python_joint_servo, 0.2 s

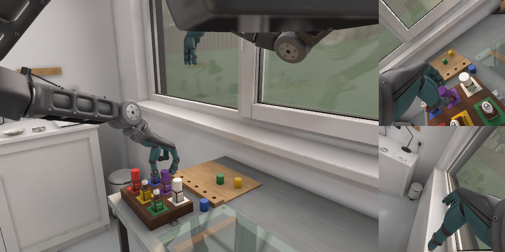R joints 58 8 -43 79 20 -90 39, 672 -45 420, 0 0 -100, 100 1 0, 96, tips 15 -12 123, 21 106 124, 4 106 125, -13 107 122. L joints 21 53 -65 108 59 -37 -26, 362 137 97, -1 0 -100, -35 94 0, 33, tips 15 -22 124, 23 -71 126, 7 -71 126, -10 -40 66. Torso joints 492. Camera -325 234 432, 93 -25 -27, -26 -96 -3
right.servo_j([1.012, 0.144, -0.745, 1.381, 0.355, -1.565, 0.677])
right.gripper.move(0.096)
right.move_thumb(0.015, -0.012, 0.123)
right.move_index(0.021, 0.106, 0.124)
right.move_middle(0.004, 0.106, 0.125)
right.move_ring(-0.013, 0.107, 0.122)
left.servo_j([0.368, 0.921, -1.127, 1.880, 1.035, -0.642, -0.448])
left.gripper.move(0.033)
left.move_thumb(0.015, -0.022, 0.124)
left.move_index(0.023, -0.071, 0.126)
left.move_middle(0.007, -0.071, 0.126)
left.move_ring(-0.010, -0.040, 0.066)
torso.move(0.492)

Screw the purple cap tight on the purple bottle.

right.servo_j([1.011, 0.145, -0.746, 1.382, 0.354, -1.565, 0.677])
left.servo_j([0.126, 0.867, -0.930, 1.969, 0.537, -0.684, 0.113])
left.move_thumb(0.015, -0.022, 0.125)
left.move_index(0.023, -0.070, 0.126)
left.move_middle(0.006, -0.071, 0.125)
